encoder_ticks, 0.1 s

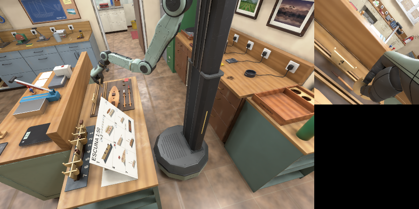R joints 41 24 77 16 -66 -42, 613 -381 139, -1 -17 -99, 100 -7 0, 0, tips 20 49 148, 23 67 150, 8 54 76, -13 52 67. Torso joints 782. Base. Camera 373 736 796, -15 -72 -68, -96 27 -7
2509,2320,2926,2227,1296,1573,0,20,49,148,23,67,150,8,54,76,-13,52,67,782,0,0,2048

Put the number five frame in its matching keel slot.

2492,2307,2954,2235,1277,1562,0,22,63,143,25,52,145,8,54,76,-13,52,67,782,0,0,2048
